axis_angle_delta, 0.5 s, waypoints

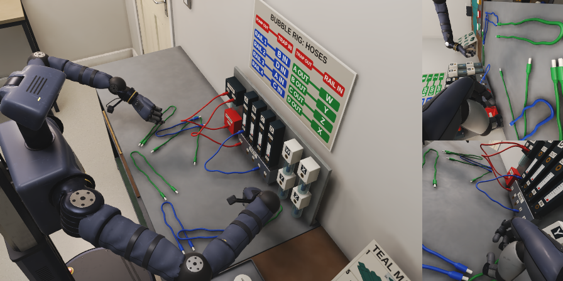R 553 -321 71, -13 9 -99, 53 84 0, 11, tips 17 29 107, 18 66 108, 6 43 75, -10 40 66, -22 39 59. L 511 219 115, 73 -10 -68, 14 99 0, 12, tips 15 -28 124, 15 -66 125, 7 -44 74, -10 -40 66, -21 -39 59. Base. Camera 48 -873 1157, 39 59 -71, 84 -55 0

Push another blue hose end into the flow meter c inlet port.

right position: -1.9 -3.1 -2.7; rotation: -0.12 -0.06 -0.99 0.5; gripper: 1.1; thumb: 0.0 0.0 -0.1; index: 0.0 0.0 0.0; middle: 0.0 0.0 0.0; ring: 0.0 -0.1 -0.1; little: 0.0 0.0 0.0
left position: 0.0 0.0 0.0; gripper: 1.2; thumb: 0.0 0.0 0.0; index: 0.0 0.0 0.0; middle: 0.0 0.0 -0.1; ring: 0.0 0.0 0.0; little: 0.0 0.0 0.0
base: 0.0 0.0 0.0
